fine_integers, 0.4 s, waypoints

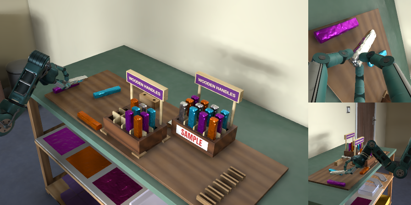R 412 345 100, 60 48 -64, 79 -47 38, 19, tips 0 -23 152, 7 4 150, -20 12 152. Base. Camera 436 -1001 834, 23 80 -55, 96 -26 2
41162,34463,9973,-23020,-15813,-12950,1931,0,-2323,15202,652,376,15025,-2001,1155,15181,0,0,0

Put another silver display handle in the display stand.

43420,29398,11996,-19933,-19183,-16238,430,0,-1098,14668,246,173,14834,-501,55,14381,13,0,0
